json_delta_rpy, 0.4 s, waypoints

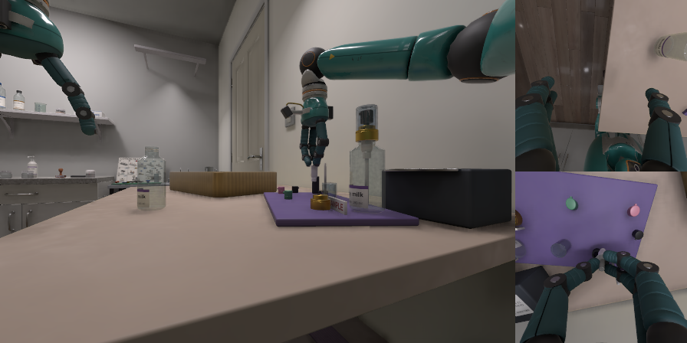R 576 -386 950, 1 -1 -100, 96 -27 1, 4, tips 0 -10 144, 12 11 146, -12 11 146. L 549 128 989, 0 0 -100, 0 -100 0, 126, tips 0 75 145, 12 -74 147, -12 -74 147. Base. Head -25 0. Camera 170 -38 922, 90 -43 0, -43 -90 0

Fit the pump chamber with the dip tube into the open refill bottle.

{"right": {"position": {"x": 7.3, "y": -29.9, "z": 61.6}, "rotation": {"roll": -0.2, "pitch": -0.8, "yaw": -14.7}, "grip": 0.00, "thumb": {"thumb_x": 0.0, "thumb_y": 8.1, "thumb_z": -3.2}, "index": {"index_x": 0.0, "index_y": -6.6, "index_z": -2.4}, "middle": {"middle_x": 0.0, "middle_y": -7.5, "middle_z": -2.3}}, "left": {"position": {"x": 0.0, "y": -0.1, "z": 0.1}}, "head": {"pan": 0.1, "tilt": 0.0}}
